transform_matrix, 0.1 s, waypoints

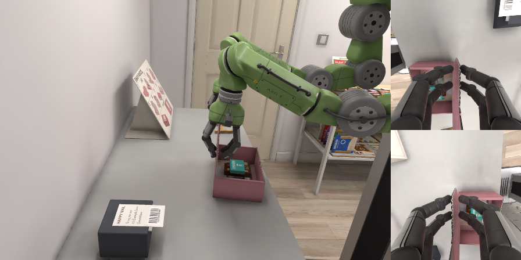R 514 -177 172, 9 -2 -100, -99 10 -9, 11, tips 19 -14 146, 18 13 146, -18 12 146, -18 -13 146. L 536 90 173, 9 -1 -100, 99 -7 9, 9, tips 19 13 146, 18 -12 146, -18 -13 146, -18 13 145. Base. Camera 615 801 543, -1 -92 -40, -100 -1 6
right matrix: -0.099 -0.991 0.091 0.514 -0.995 0.098 -0.016 -0.177 0.007 -0.092 -0.996 0.172; gripper: 0.011; thumb: 0.019 -0.014 0.146; index: 0.018 0.013 0.146; middle: -0.018 0.012 0.146; ring: -0.018 -0.013 0.146
left matrix: 0.073 0.993 0.088 0.536 0.997 -0.073 -0.007 0.090 0.000 0.088 -0.996 0.173; gripper: 0.009; thumb: 0.019 0.013 0.146; index: 0.018 -0.012 0.146; middle: -0.018 -0.013 0.146; ring: -0.018 0.013 0.145
base: 0.000 0.000 0.000

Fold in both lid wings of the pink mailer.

right matrix: -0.470 -0.871 0.144 0.505 -0.881 0.473 -0.011 -0.173 -0.058 -0.132 -0.990 0.170; gripper: 0.000; thumb: 0.019 -0.007 0.143; index: 0.018 0.003 0.142; middle: -0.018 0.002 0.142; ring: -0.018 -0.003 0.142
left matrix: -0.314 0.938 0.149 0.527 0.948 0.319 -0.008 0.087 -0.055 0.139 -0.989 0.170; gripper: 0.001; thumb: 0.019 0.008 0.144; index: 0.018 -0.006 0.144; middle: -0.018 -0.007 0.144; ring: -0.018 0.007 0.144
